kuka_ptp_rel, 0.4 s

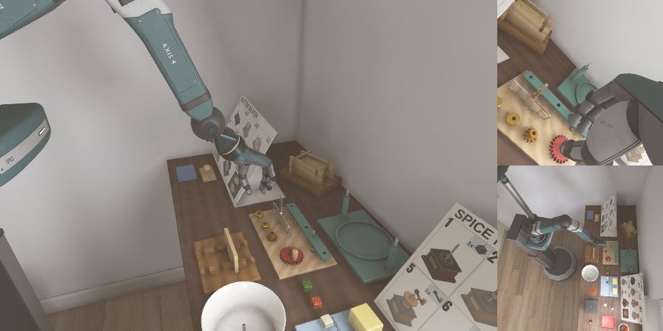R joints -9 53 105 -15 -4, 627 101 985, 1 -4 -100, 98 21 0, 20, tips 15 29 124, 24 65 126, 7 64 125. Torso joints 848. Base. Camera 523 -587 1456, 11 86 -50, 99 -13 -2

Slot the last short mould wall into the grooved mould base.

PTP_REL {A1 -0.10, A2 0.16, A3 -0.25, A4 0.13, A5 0.07}
GRIP(21.1)
SET_base({forward -73.8, left 3.0, turn_left -4.89})
